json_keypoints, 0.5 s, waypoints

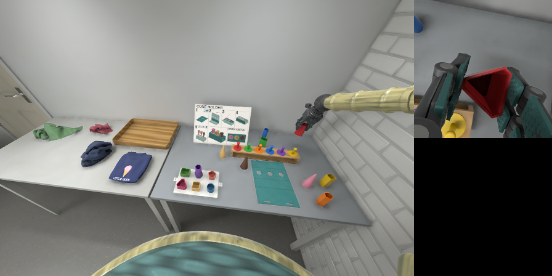R 950 -516 1021, 38 -6 -92, -13 -99 1, 42. Base. Camera 134 11 1569, 74 10 -66, 13 -99 0
{"arm": {"points": [903.8, -509.0, 1131.9, 953.8, -485.2, 1021.0, 945.9, -546.5, 1021.5]}, "base": [0.0, 0.0, 0.000]}

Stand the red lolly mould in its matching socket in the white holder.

{"arm": {"points": [807.7, -345.6, 1128.7, 852.4, -317.7, 1017.5, 853.9, -371.8, 1017.8]}, "base": [0.1, 0.0, 0.000]}
